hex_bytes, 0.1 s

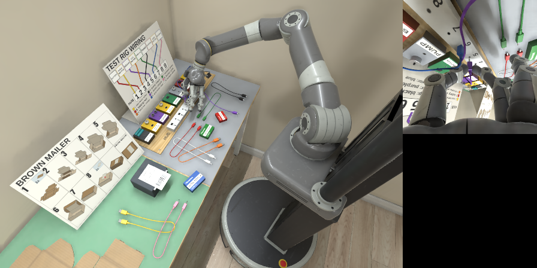R -77 900 874, -36 88 -30, 52 -8 -85, 5, tips 0 -15 175, 30 94 177, 0 13 177, -30 95 176. Base. Camera 1777, 0 82 58, 100 0 0

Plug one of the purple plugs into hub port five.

81080C818800800800FFF800800800800800800800800800800800800800800800
